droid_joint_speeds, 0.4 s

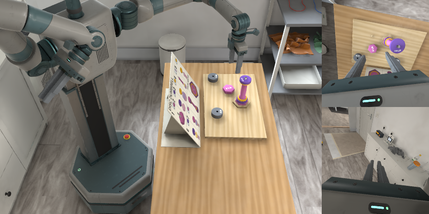R joints 155 21 -129 134 -55 111 -23, 359 -323 535, -3 -85 -52, -99 -6 16, 14. L joints 83 85 -86 103 88 -87 80, 474 594 207, 1 1 -100, 88 -47 0, 76. Torso joints 775. Base. Camera 1234 -529 1290, -54 44 -72, 67 74 -5

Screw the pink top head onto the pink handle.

[0.00, 0.00, 0.00, 0.00, 0.00, 0.00, 0.00, 0.89, -0.34, -0.03, -0.11, -0.05, -0.13, 0.45, -1.98, 0.38, 0.000, 0.000, 0.000, 0.000]
